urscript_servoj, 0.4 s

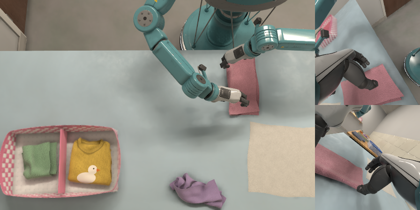R joints 70 39 -67 82 110 -50 -55, 558 -92 856, 4 33 -94, 22 92 33, 56, tips 15 11 125, 21 82 125, 4 83 125. L joints 79 8 -80 100 67 -80 13, 395 -71 857, -9 27 -96, -23 93 29, 56, tips 15 -11 124, 21 -83 125, 4 -83 125. Torso joints 242. Base. Camera 858 -382 2042, -23 0 -97, 1 100 0
servoj([1.2163, 0.6729, -1.1628, 1.4294, 1.9272, -0.8763, -0.9529]) # right
rq_move(105) # right
set_thumb([0.015, 0.011, 0.125]) # right
set_index([0.021, 0.082, 0.125]) # right
set_middle([0.004, 0.083, 0.125]) # right
servoj([1.3819, 0.1319, -1.3935, 1.7423, 1.1657, -1.3971, 0.2258]) # left
rq_move(105) # left
set_thumb([0.015, -0.011, 0.124]) # left
set_index([0.021, -0.083, 0.125]) # left
set_middle([0.004, -0.083, 0.125]) # left
set_torso([0.242])
set_base([0.000, 0.000, 0.0000])

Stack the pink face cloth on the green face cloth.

servoj([1.2907, 0.7791, -1.3111, 1.6549, 1.6888, -0.6933, -0.4711]) # right
set_index([0.021, 0.083, 0.125]) # right
servoj([1.3277, 0.2867, -1.3444, 1.8901, 1.0850, -1.3563, 0.4164]) # left
rq_move(104) # left
set_thumb([0.015, -0.010, 0.125]) # left
set_middle([0.005, -0.083, 0.125]) # left
